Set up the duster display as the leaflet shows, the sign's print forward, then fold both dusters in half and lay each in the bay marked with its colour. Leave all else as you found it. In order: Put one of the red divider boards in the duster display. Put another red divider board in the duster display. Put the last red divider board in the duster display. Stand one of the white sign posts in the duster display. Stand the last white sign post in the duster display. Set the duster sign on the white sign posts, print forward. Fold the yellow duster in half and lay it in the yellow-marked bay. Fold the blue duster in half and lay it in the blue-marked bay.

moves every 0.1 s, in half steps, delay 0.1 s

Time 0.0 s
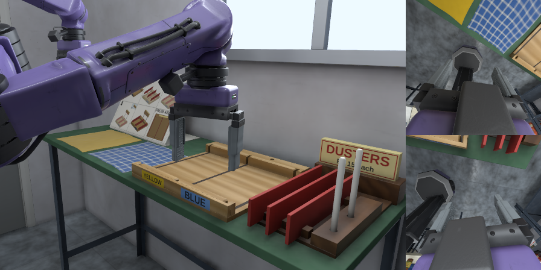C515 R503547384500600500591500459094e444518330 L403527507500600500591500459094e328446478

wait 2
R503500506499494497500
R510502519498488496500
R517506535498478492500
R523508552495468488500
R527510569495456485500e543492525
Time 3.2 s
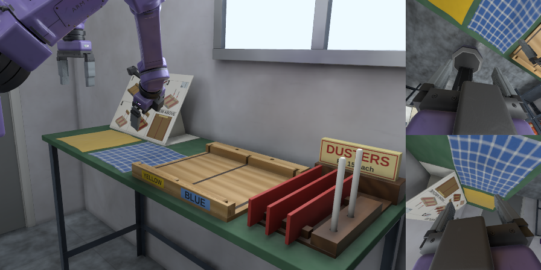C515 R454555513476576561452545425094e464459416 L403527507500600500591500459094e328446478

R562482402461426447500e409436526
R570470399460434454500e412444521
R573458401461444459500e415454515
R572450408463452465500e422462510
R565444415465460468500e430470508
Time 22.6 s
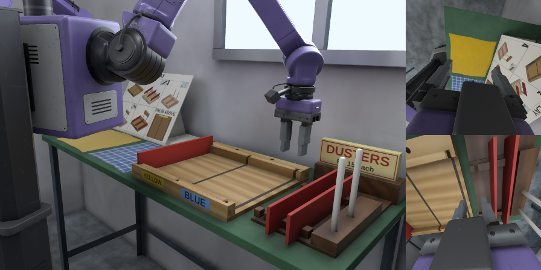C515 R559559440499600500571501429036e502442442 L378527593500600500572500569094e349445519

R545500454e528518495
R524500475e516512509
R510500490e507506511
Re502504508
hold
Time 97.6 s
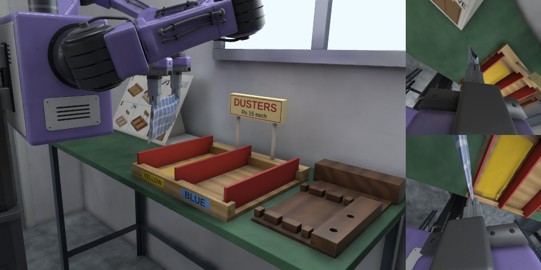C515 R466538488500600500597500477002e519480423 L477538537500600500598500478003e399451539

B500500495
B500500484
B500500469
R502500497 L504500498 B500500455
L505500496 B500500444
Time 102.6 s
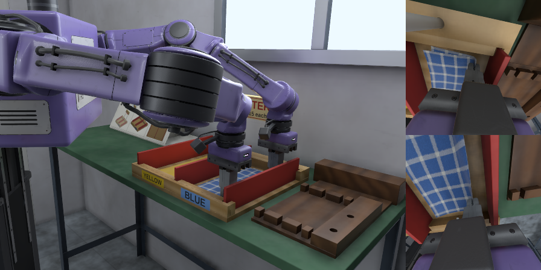C515 R517585431500600500571501429002e495511352 L552585466500600500570501429003e484493499

hold
hold
hold
R500498500500500500518 L500498500500498500518
R500492500 L500492500
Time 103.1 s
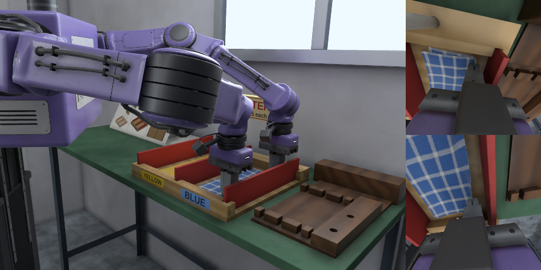C515 R517586431500600500571500429002e495512352 L553586466500600500570500429003e484494498

R500470500e500490496 L500470500e497482510
R500446500e500478493 L500446500e494470515
R497422501e500464493 L500420500
R497406501e501450494 L499404502
R493396500 L493394500
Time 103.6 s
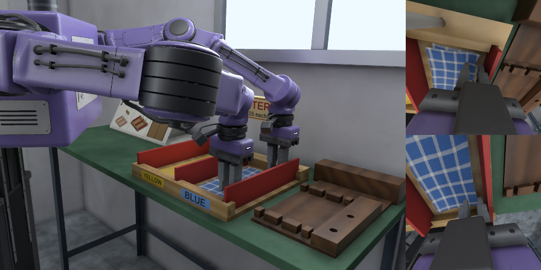C515 R517579431500600500571500429020e495508351 L553579466500600500571500430021e484490500

R488392497e496442491 L487392499
R474388497e491436488 L473388498
R461388496e488434489 L459388495
R447392495e485436487 L446394494
R440398495e484440488 L441398494
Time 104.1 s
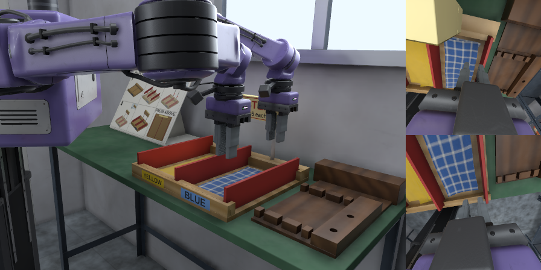C515 R515558430500600500571500429020e493495349 L550558466500600500571500429021e479474504

R447416495e484448488 L446416497
R458438497e487458495 L458438497
R476464498e492476498 L476464498
hold
R498496499500500500500
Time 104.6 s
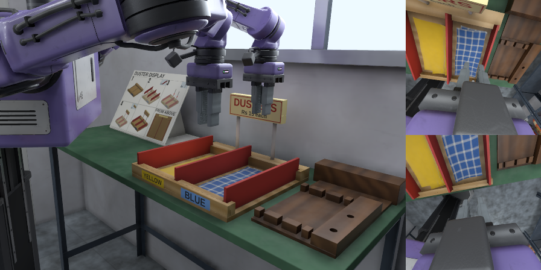C515 R504539430500600500571500429020e490485347 L539539465500600500571500429021e471461508

hold
R500500500
hold
hold
hold
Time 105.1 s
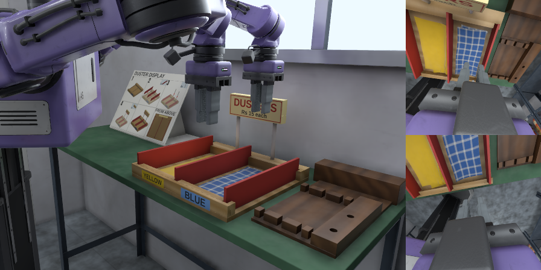C515 R503539429500600500571500429020e490485346 L539539465500600500571500430021e471461508

hold
hold
hold
hold
hold
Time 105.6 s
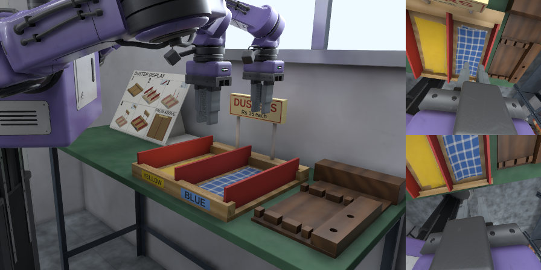C515 R504539429500600500571500429020e490485346 L539539465500600500571500430021e471461508

done
